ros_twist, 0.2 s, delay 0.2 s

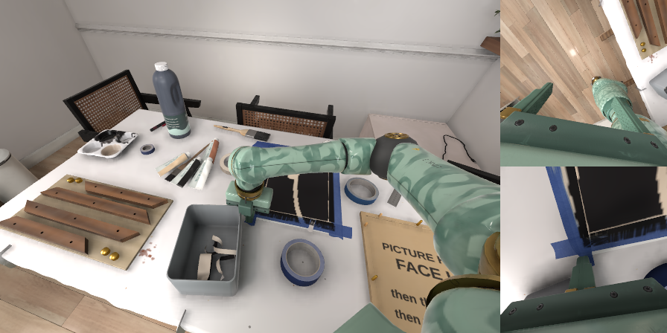R 464 -189 763, 0 0 -100, -68 -73 0, 0. L 385 433 1091, 0 0 -100, 0 -100 0, 110. Base. Head -29 44. Camera 185 -39 1270, 63 -35 -69, -48 -88 0

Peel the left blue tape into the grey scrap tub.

right_twist: {linear: {x: 0.000, y: -0.004, z: 0.037}, angular: {x: 0.03, y: -0.03, z: 0.00}}
right_gripper: {position: 0.000}
left_twist: {linear: {x: 0.000, y: 0.000, z: 0.000}, angular: {x: 0.00, y: 0.00, z: 0.00}}
left_gripper: {position: 0.110}
cmd_vel: {linear: {x: 0.000, y: 0.000}, angular: {z: 0.00}}
head: {pan: 0.00, tilt: 0.00}
